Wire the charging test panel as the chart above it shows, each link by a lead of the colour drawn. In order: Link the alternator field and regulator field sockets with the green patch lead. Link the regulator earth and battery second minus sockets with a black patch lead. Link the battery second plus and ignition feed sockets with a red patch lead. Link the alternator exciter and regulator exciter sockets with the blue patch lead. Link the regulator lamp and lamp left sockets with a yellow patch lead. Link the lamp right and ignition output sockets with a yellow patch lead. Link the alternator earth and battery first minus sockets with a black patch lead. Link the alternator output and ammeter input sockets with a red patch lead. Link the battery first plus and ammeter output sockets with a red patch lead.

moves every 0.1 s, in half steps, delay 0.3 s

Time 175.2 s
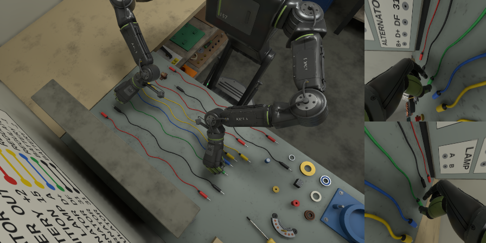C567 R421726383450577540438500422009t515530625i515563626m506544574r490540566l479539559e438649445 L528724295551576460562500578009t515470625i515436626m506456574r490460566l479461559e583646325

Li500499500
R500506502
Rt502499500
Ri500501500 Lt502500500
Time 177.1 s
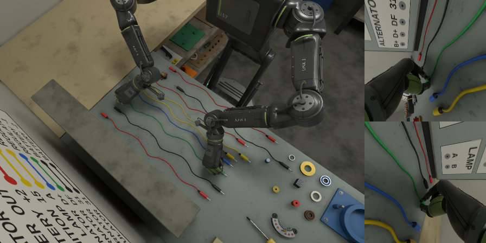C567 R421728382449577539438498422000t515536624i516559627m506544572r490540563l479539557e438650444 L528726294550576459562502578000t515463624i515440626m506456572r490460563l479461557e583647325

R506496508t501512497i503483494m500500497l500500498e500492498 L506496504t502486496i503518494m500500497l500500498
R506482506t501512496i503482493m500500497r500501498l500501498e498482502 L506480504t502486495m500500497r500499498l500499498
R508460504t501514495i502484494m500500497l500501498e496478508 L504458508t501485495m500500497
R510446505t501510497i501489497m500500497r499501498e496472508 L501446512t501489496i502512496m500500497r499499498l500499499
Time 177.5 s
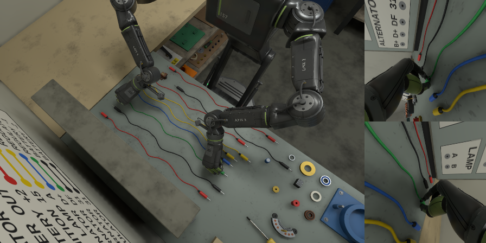C567 R421728382449577539438498422000t515536624i516559627m506544568r491540560l479540554e438650445 L528726294550576459562502578000t515463624i515440626m506456568r491460560l479460554e583647325

R508462504t501507498i501493498m500501498r499501499l500501499 L501462510t501492498i502509498m500499498r499499499l500499499
R504486502r499502500 Lm500499500r499498500
Rm500500501l500500501 L500498500i501509497m500500501l500500501
Lm500501502r500499501
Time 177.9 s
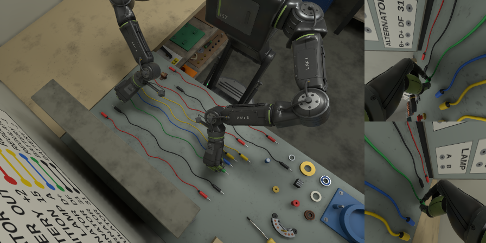C567 R422721383450577540438500422001t514535624i516557626m506544564r490541557l479541552e437645446 L528719296550576460562501578000t515464625i516442626m506456564r490459557l479459552e585643325

hold
hold
L502494504
R500498504
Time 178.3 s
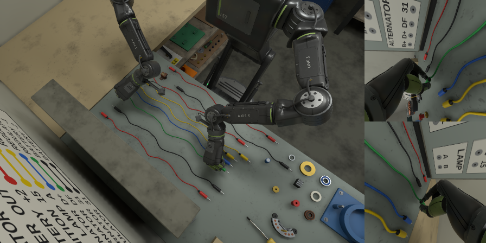C567 R422720383450577540438500422002t514534624i516557626m506545564r490543557l478541552e437644446 L528718296550576460562500578001t514464625i516442626m506455565r490457558l478459552e585642325

Rm500500501r500499501 L502496502
hold
hold
R507468512500494500500 L505470510500506500500
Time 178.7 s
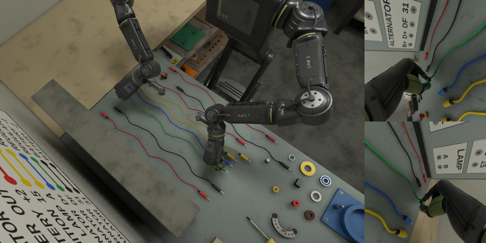C567 R423720383450577540438500422001t514534624i516557626m506545565r490543558l478541552e437644446 L528717296550576460562500578001t514464625i516442626m506456565r490457558l478459552e585642325

R513438523500486500500 L509442518500514500500e532462498
R515424525502478496500t502509498 L511428523504524498500e542452500
R515426523508470492500t501508498r500501499 L511430521508532494500e552456503
R515434517511468491500t502509497i502491497 L507438516513534491500t501489497e552462505
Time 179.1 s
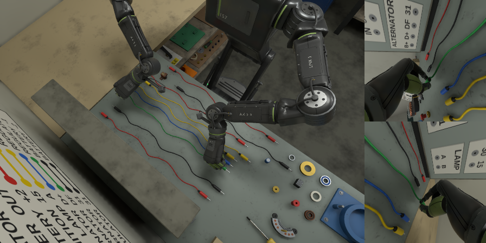C567 R423715384448577538441500420001t514534624i516557626m506545565r490542558l478541552e436643448 L528713297549577458565500576001t515464625i516442626m506456565r490457558l478459552e587641325

R514442507511468487500t502510497i502490497m500500499 L501444510515532491500t501490497e544466506
R512450499513468485500t501508498i501492498 L498452506516532491500
R510454495513470485500 L496458506519532489500
R513458491511470483500i501492497 L494460504518532491500t501491497
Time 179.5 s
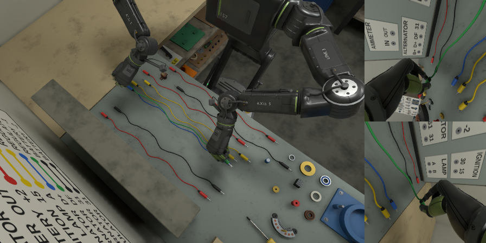C567 R426700388445578530460508409001t515535624i516557626m506545565r490542558l478541552e434633460 L530699301542578453581492558000t515464625i516441626m506456565r490457558l478459552e598631325

R515460485509470482500m500500501 L490462503518532493500
R515462479507468482500 L488464501518532495500t501490497i502510497
R516464471505468484500t501509497i501491497 L484466497516532499500
R518466463499468488500i501492497e504486492 L480468495514534503500t501489497i502511497m500500499
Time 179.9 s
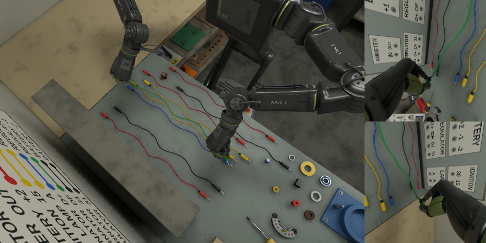C567 R429691386449582525484520403001t515534625i516557626m506545565r490543558l478541552e434627467 L528690302535582454592480535000t515464625i516441626m506456565r490457558l478459552e605626327

R520468457495466490500t501510497i502490497m500500499 L476472495510536507500t501487496i501512496m500499498r500500499l501500499
R522474455490466493500t501511497i502489497m500500498r500500499l501500499 L476476495505536510500t502486495i502514495r500500498
R524480453486466497500t501512496i502487496 L476480495501534514500t502485495i503515495l500500499e510506501
R525484449484468503500t501513496i502486495m500500498r500501498l500501499 L474484495495532516500t502484494i503516494m500500499r500499499
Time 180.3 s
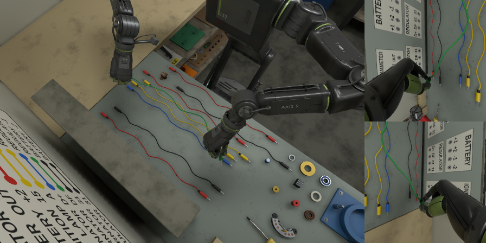C567 R432684378453587514511521403001t515535624i516557626m506545566r490543558l478541552e435624467 L523684301523587456597478508000t515464625i516441626m506456565r490457558l478459552e609624328

R525488449482468505500t501515495i502485494 L474488495493532518500
R527496449482470507500t501513496i502487495 L474496497491534518500t502484495
R529500449482470509500i502486495 L474500497489532517500
R531506448482468509500i502487496e501514472 L474506499489532515500
